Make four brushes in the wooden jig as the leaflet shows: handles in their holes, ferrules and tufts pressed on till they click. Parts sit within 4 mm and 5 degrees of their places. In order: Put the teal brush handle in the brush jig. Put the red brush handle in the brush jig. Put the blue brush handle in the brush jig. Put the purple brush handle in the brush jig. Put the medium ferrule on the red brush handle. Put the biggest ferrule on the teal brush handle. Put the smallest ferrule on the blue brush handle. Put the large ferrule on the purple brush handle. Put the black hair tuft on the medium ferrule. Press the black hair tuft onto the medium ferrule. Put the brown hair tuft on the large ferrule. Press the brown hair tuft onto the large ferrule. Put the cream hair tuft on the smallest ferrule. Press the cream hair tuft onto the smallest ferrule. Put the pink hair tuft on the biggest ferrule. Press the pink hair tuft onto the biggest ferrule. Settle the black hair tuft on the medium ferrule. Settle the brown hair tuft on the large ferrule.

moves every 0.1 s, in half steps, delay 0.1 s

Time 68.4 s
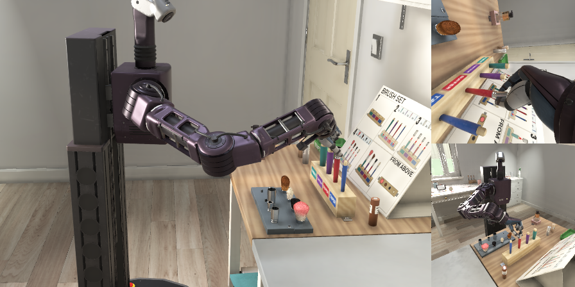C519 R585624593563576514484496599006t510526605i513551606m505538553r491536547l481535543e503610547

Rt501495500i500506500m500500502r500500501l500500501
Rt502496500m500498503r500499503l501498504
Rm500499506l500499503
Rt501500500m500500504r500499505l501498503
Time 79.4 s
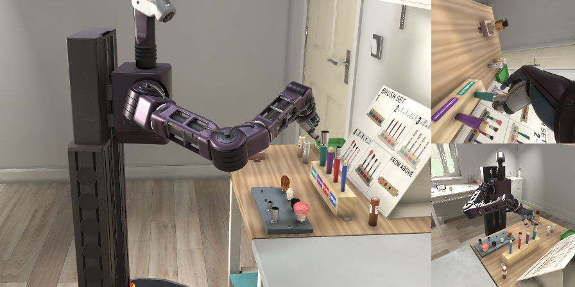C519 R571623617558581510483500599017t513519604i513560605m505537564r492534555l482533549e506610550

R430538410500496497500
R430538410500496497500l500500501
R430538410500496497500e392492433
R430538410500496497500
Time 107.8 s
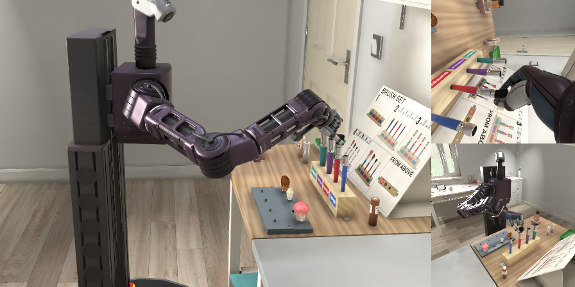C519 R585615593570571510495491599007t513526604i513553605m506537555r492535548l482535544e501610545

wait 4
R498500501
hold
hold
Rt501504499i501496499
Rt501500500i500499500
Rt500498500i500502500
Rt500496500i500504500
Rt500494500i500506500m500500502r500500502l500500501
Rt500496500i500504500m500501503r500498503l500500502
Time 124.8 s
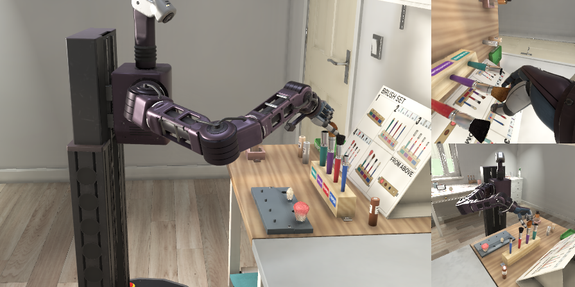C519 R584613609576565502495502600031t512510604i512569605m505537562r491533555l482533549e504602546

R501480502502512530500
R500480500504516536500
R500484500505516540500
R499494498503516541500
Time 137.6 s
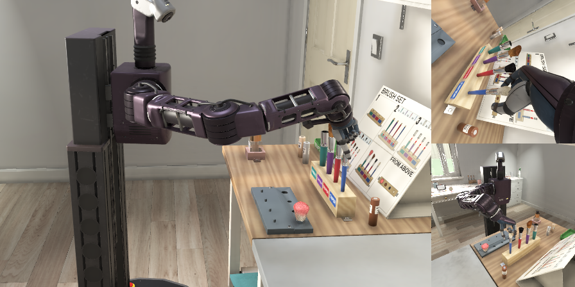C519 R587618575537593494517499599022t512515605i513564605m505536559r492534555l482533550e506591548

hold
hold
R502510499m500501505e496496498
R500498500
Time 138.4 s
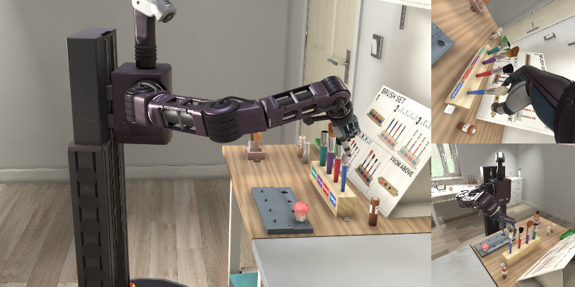C519 R586614575536593494517500599023t512515605i513564605m505537565r492534555l482533550e506589548

R413492492501494492500t500492500i500508500
R405526470498490486500
R406556453499486480500e388530432
R407570445499484477500
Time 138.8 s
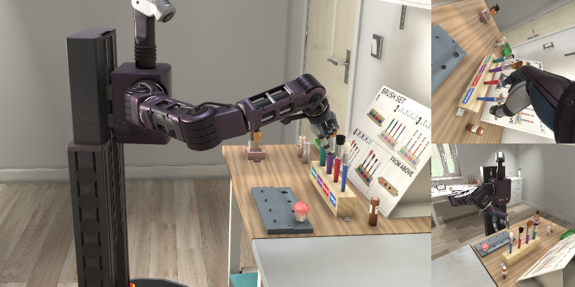C519 R571615572543590494513500599034t512508605i513571605m505537563r492534555l482533550e493591538

R409576441499482477500m500500499
R410576439499482477500
R416574443499482480500
R422568447499484480500
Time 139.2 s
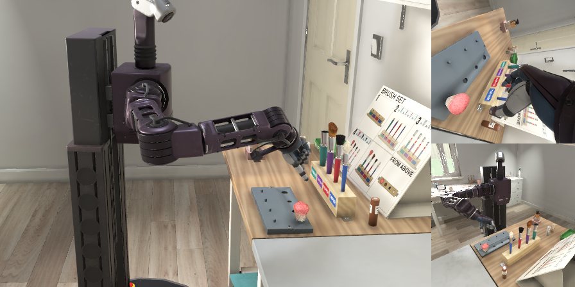C519 R553630560558582500500499600035t512507605i513572605m505537562r492534555l482533550e465596526

R441552461498488486500
R460536474499492490500
R480518488
hold
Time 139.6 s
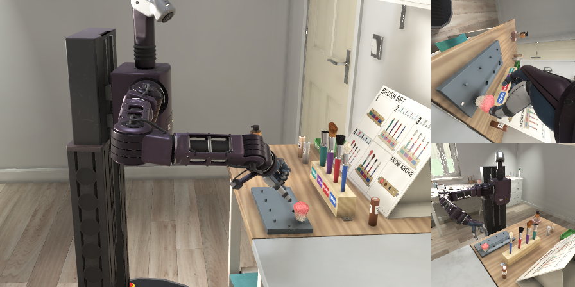C519 R545638554564577504494500600035t512507605i513572605m505537562r492534555l482533550e456596525

R500500500500500500500
R501500502
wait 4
R501500502
hold
hold
hold
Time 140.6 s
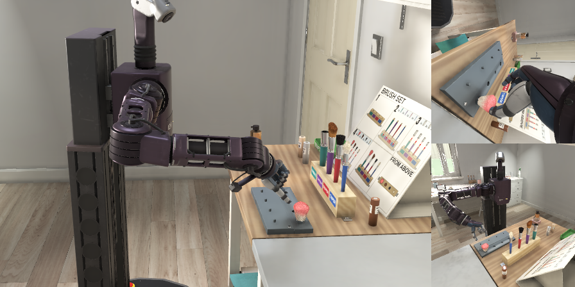C519 R544638553564577504494500600035t512507605i513572605m505537562r492534555l482533550e455596525

R511508504
R524518504
R542530504
R549534503
R545532504
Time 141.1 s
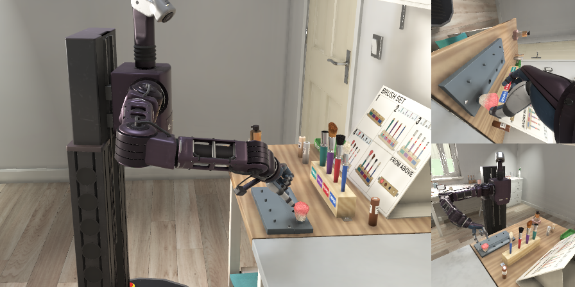C519 R548641554564577504494500600035t512507605i513572605m505537562r492534555l482533550e459597525

R532524504
R517512504
hold
hold
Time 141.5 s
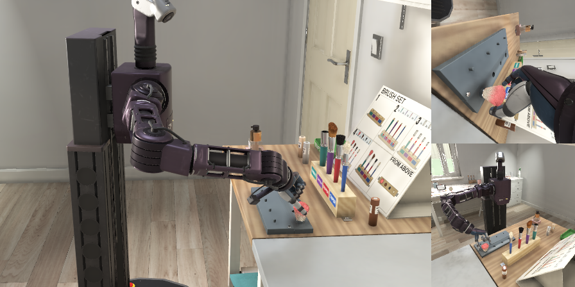C519 R555646554564577504494500600035t512507605i513572605m505537562r492534555l482533550e466600527

R498498501t500505500i499495500
hold
Ri500495500
Rt500504500i500495500
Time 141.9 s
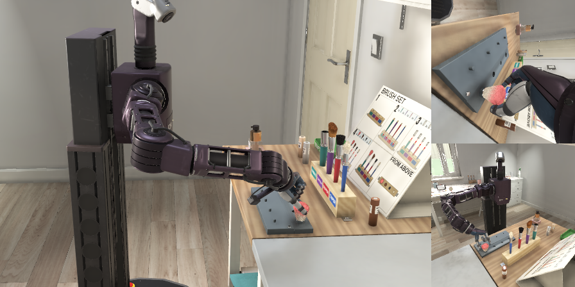C519 R555646554564577504494500600029t512511605i512568605m505537562r492534555l482533550e466600527

Rt500504500i500495500
Rt500504500i500495500
Rt500501500i500498500
Rt500505499i501494499m500500499r500500499l500500499
Rt500507499i501492499m500500497r500500497l500500498
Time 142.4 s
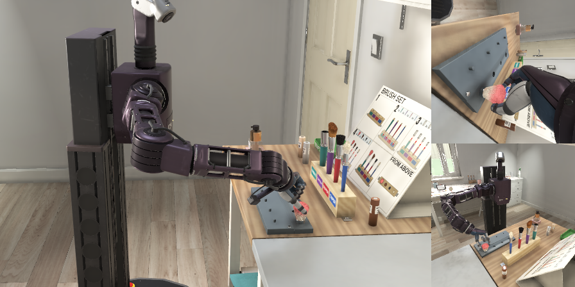C519 R555646554564577504494500600025t512513605i512564606m505537562r492534555l482533550e466600527

R500486500t501508499i501491499l501500498
R501468504m500500497r500500498l501500498
R504440515m500500497r500500498l501500498
R510422531t500508499r500500498l500500498
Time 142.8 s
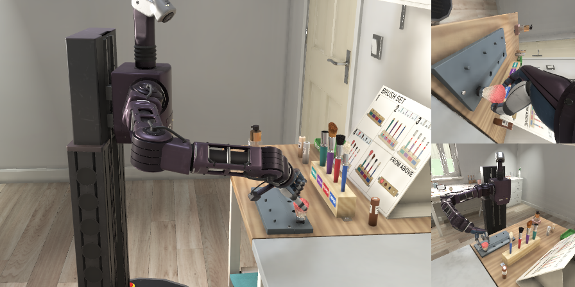C519 R556643554564577504494500600023t513514604i513563606m505537558r492534552l483533547e466600527

R519406551m501500497r500500498l500500498
R526402569e534480506
R529402582e546476508
R529408588r500501499l500501499
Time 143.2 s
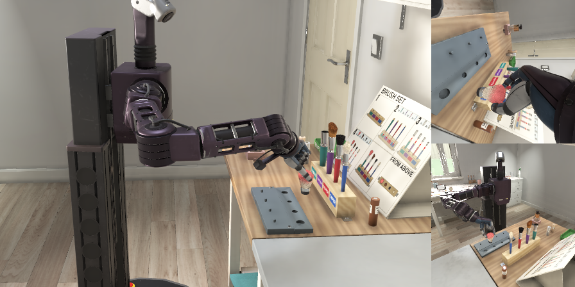C519 R559626564564577504494500600023t513514604i513563606m506537555r492533550l482533545e469597527

R528418599
R529430606
R528446615
R526458619m500501499r499501499l500501499e572474536
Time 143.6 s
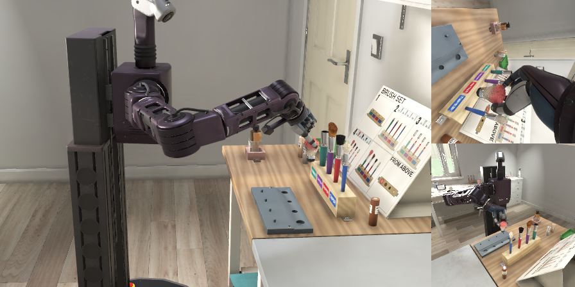C519 R565611583564577504494500600023t513514604i513563606m506537555r492534549l482534544e481593531

R524468623e570472540
R524472626
R524476626
R527476623
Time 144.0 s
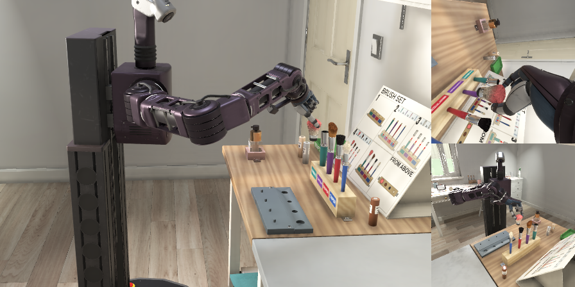C519 R570604609564577504494500600024t513514604i513563606m506538554r491535548l482535544e499586542

R538486601
R547494575
R549502543
R539504519e524496529
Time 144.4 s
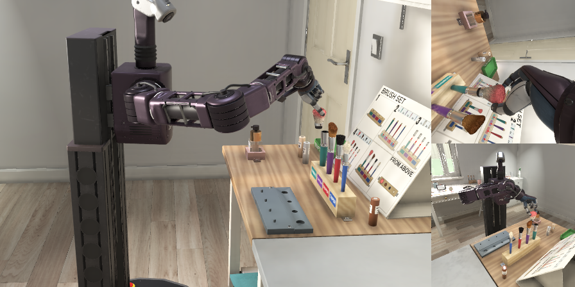C519 R579603624564577504494500600024t513514604i513563606m506538554r491535548l482535544e510584553

R524504506
R510500502
hold
hold
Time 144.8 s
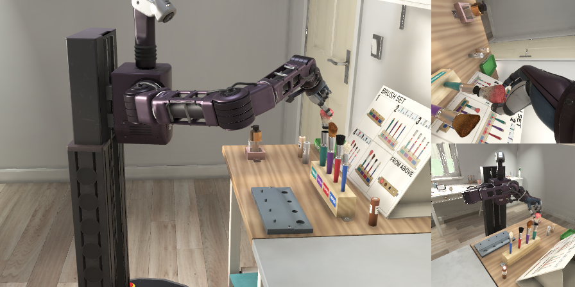C519 R582603625564577504494500600024t513514604i513563606m506538554r491535548l482535544e512584555

hold
hold
hold
R497498503
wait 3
R497502503
R498504501503500500500
R500506503506500501500
R500506503508500501500
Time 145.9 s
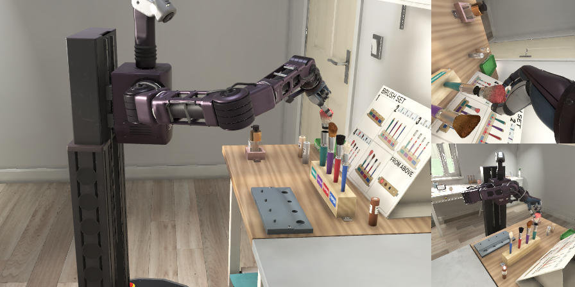C519 R582604625564577504494499600024t513514604i513563606m506538554r491535548l482535544e512584555

R498510504
R498514504
R497516503503500500500
R498516501
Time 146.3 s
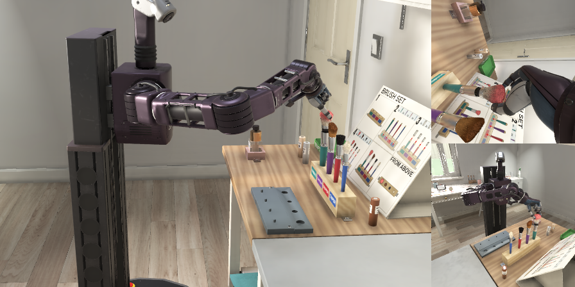C519 R582606625564577507494495600024t513514604i513563606m506538554r491535548l482535544e512587554

R498510501
hold
hold
R498500501
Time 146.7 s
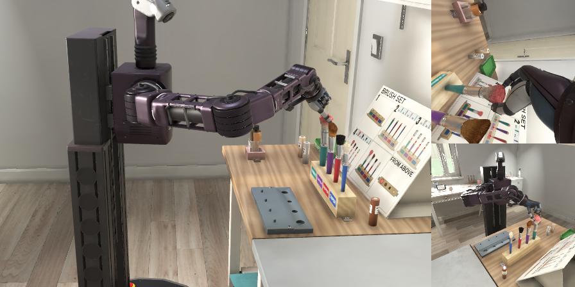C519 R582608625564577508494494600024t513514604i513563606m506538554r491535548l482535544e511588554

R498500501
hold
hold
Rt501504500i500496500
Rt501500500i500499500
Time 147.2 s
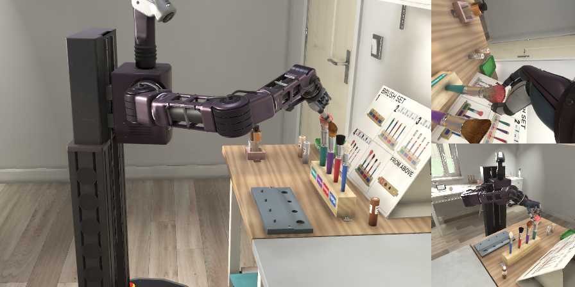C519 R582608625564577508494494600024t512514604i513563606m506538554r491535548l482535544e511588554

Rt500498500i500502500
Rt500496500i500504500
Rt500496500i500504500
Rt500498500i500504500m500500502r500500501l500500501
Rm500499504r500500503l500500502
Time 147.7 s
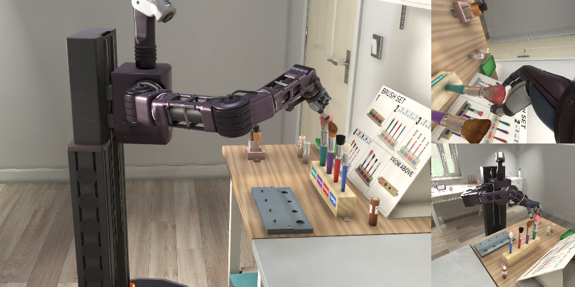C519 R582608625563577508494494600030t513510605i512567606m506538554r491535548l482535544e511588554

Rm499500505l500500503
R498498504498502501500t500493500i500508500m499500505l501498504
R500494503498504507500m500499504r500500502
R500492503497510513500m500499503l500499502
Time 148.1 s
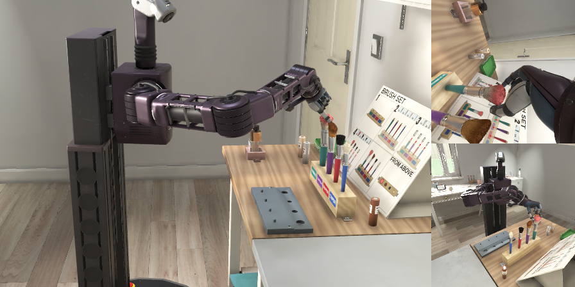C519 R582608625563577508495494600034t512508605i512571606m505537559r491535551l482534547e511588554

R500490500498516523500r500500502l500500502
R499494498496520529500
R501502494496522532500r500500502
R499510493496522529500
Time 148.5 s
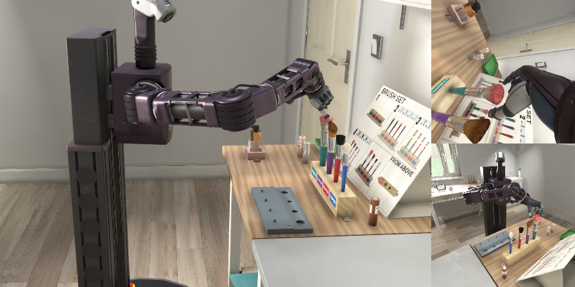C519 R582607624551586500506497600041t513503604i512576606m505536562r491535554l482533550e514584558

R499512493496518524500r500499501
R499514496498512517500
R500518500
R501524502
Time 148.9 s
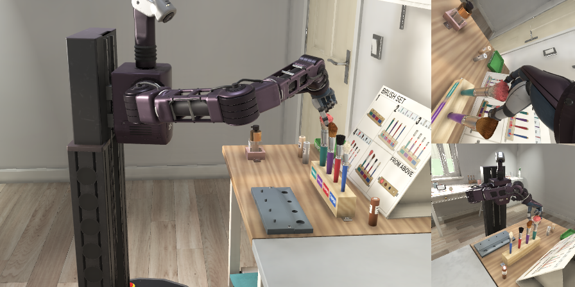C519 R582610623538592494516500599041t513502604i512576606m505536562r491534555l482533550e515583560

R503526500
R503526500
R504530499
R506532498e503506500
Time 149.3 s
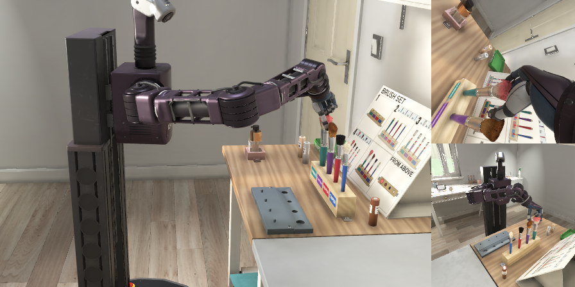C519 R582612623538592495517499599041t513502604i512576606m505536560r491534555l482533550e515584560

R506530498
R506530498m500500505
hold
Rm500500506
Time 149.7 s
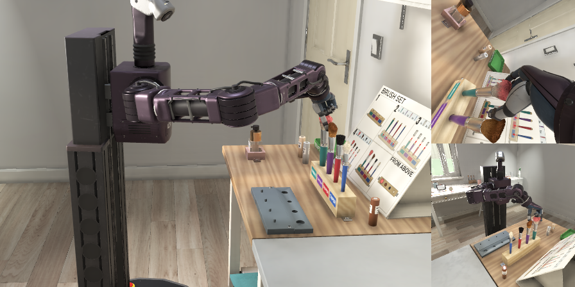C519 R583613623538592495517498599041t513502604i512576606m505536558r491534555l482533550e515584560

hold
Rm499500507
Rm499501506
R503522497m499501507
R502512499m500501507
R499500498m500501508
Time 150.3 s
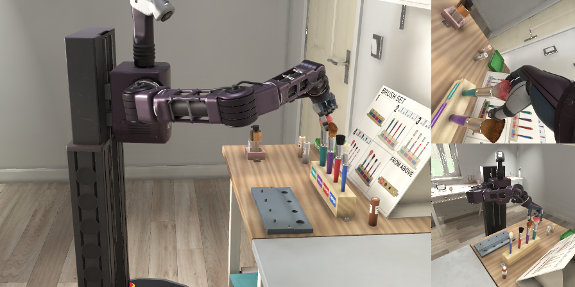C519 R582612623538592495517498599041t513502604i512576606m505536559r491534555l482533550e515584560

R496486501m500502507
R485474504
R472464507m500501503
R446460511497500497500m500499497
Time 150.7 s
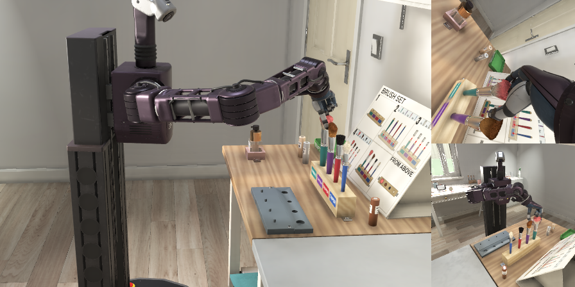C519 R582610623537593494517500599042t513502604i512576606m505538567r491534555l482533550e515583560

R424462512496502493500m500499495
R418470508495504481500m500499495e454470455
R422474503493504470500e449474451
R430480501493504464500
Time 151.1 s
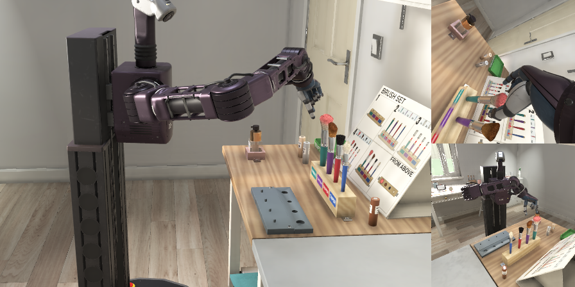C519 R570604624542590492518501598042t513502604i512576606m505537563r491534555l482533550e510578554

R439482499493504467500
R455488499495504475500
R470492502497502484500
R484496503499502493500
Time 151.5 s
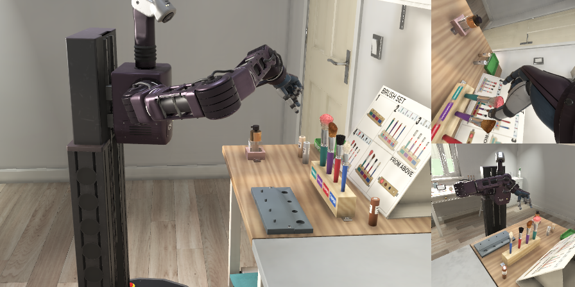C519 R559600623560579487521500598041t513502604i512576606m505536562r491534555l482533550e502575547

hold
R498500501500500500500
hold
hold
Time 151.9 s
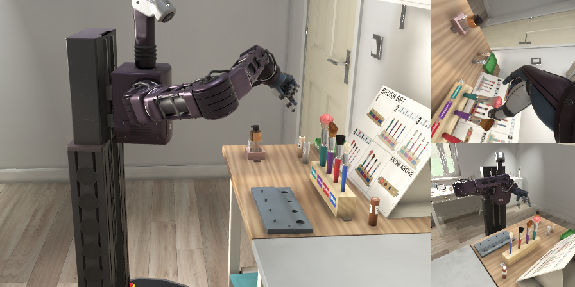C519 R557599623563577486522500598041t513502604i512576606m505536562r491534555l482533550e501575546

R505502493499494498500t500511500i500491500
R512506480499488496500
R524512457499478493500i500491500
R534518438498470491500t500502500i500498500
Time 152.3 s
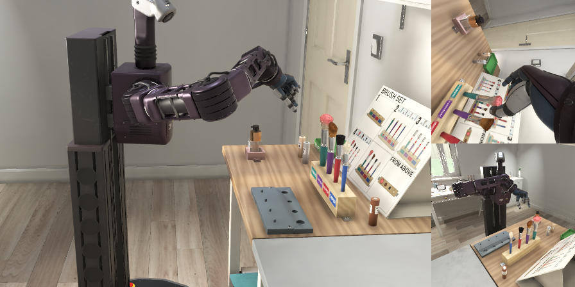C519 R558600622564576488518500598030t513510605i512569606m505536562r491534555l482533550e500576545

R547524419499466490500t500501500i500498499
R555526410499468490500t500502500i500494499
R557526406499480493500t500501500i500499500
R555524410499490496500e488526489
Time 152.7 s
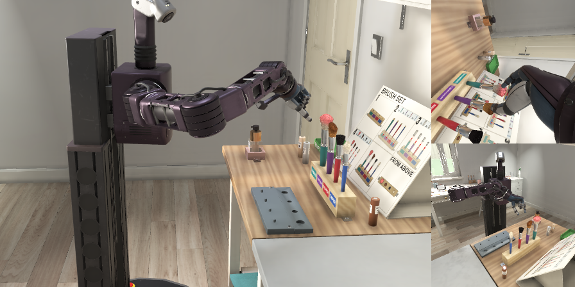C519 R568604606570572503497500600024t512514605i513563605m505536562r491534555l482533550e493587538

R543520430e492514494
R530512454
R513506478
hold
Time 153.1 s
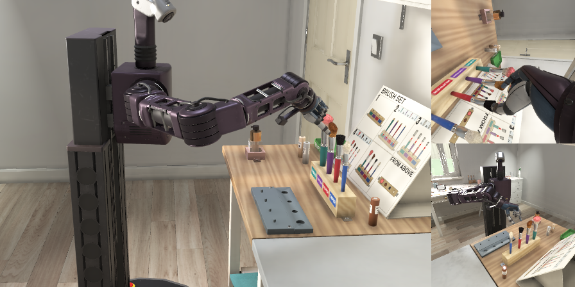C519 R576608594570571504494500600024t513514605i513565606m505536562r491534555l482533550e492588537

R500500500499500498500
hold
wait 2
R507506505
R518514506
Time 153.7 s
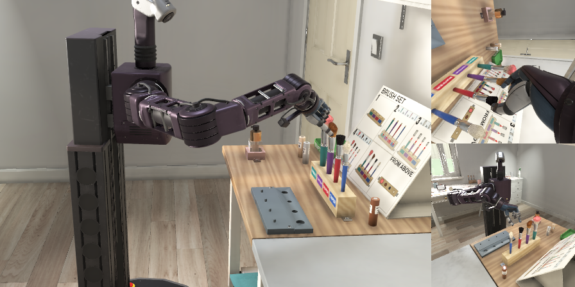C519 R576608592571571504494500600024t513514605i513565606m505536562r491534555l482533550e492589537

R532524507
R539530506
R536526506
R527520504
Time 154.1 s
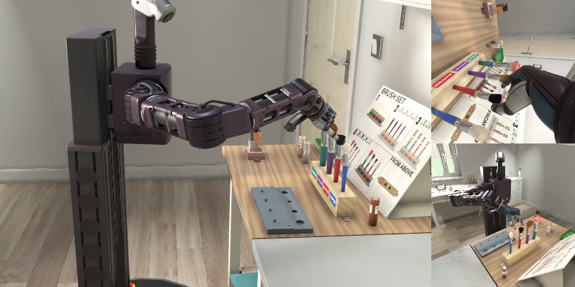C519 R582612593571571504494500600024t513514605i513565606m505536562r491534555l482533550e496591540

R513510503
hold
hold
Rt500505500i500494500
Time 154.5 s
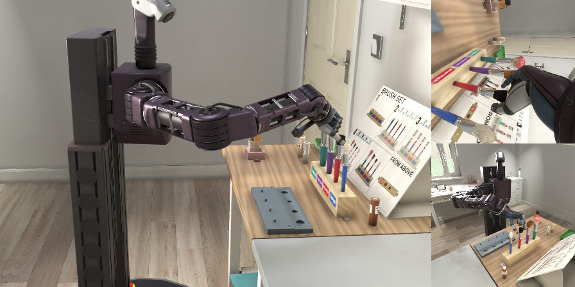C519 R585615593571571504494500600024t513514605i513565606m505536562r491534555l482533550e499592541

hold
R500498503t500505500i500494500
Rt500504500i500493500
Rt500504500i500494500
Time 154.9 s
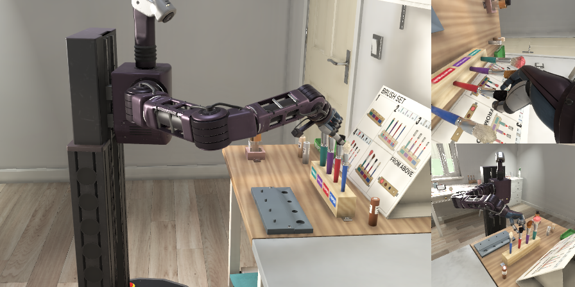C519 R586615593571571504494500600016t513519605i513559606m505536562r491534555l482533550e499592541

Rt500504500i500493500
Rt500505500i501493500
Rt500505500i501493500
Rt500504499i501495498
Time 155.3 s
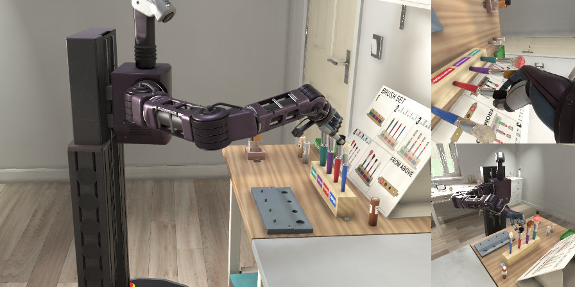C519 R586615593571571504494500600010t513522605i513552606m505536562r491534555l482533550e499592542

Rt501507498i501493497m500500498r500500498l500500498
Rm500500497
R496498501t501510498i501491498r500500498l501500498
R493498501t500509498m500500497r500500498l501501498
